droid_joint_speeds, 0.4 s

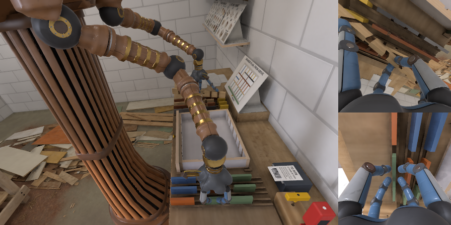R joints -40 60 119 102 -53 -72 -122, 526 -390 92, 0 0 -100, 69 72 0, 34, tips 0 -27 179, 27 0 179, 0 27 178, -27 0 179. L joints 73 74 -120 105 64 -67 115, 545 417 160, 0 1 -100, -29 -96 -1, 5, tips 0 12 178, 137 0 165, -1 -13 179, -146 0 157. Torso joints 630. Base. Camera 456 -780 793, -12 82 -56, 99 5 -13

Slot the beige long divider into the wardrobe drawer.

[0.00, 0.00, 0.00, 0.00, 0.00, 0.00, 0.00, 0.83, 0.000, 0.000, 0.000, 0.000, 0.000, 0.000, 0.000, 0.000, 0.000, 0.000, 0.000, 0.000, -0.31, -0.04, -0.08, 0.22, -0.15, -0.05, -0.11, 1.00, 0.000, 0.000, 0.000, 0.000, 0.000, 0.000, 0.000, 0.000, 0.000, 0.000, 0.000, 0.000, 0.001, 0.000, 0.000, 0.000]
